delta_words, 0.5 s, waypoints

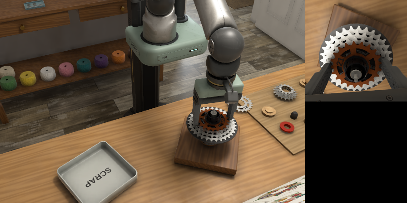R 162 583 595, 0 100 0, -98 0 -19, 86. Base. Camera 711, 0 66 75, 100 0 0

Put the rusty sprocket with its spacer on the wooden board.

R right 1 up 47 ccw 1 close 10
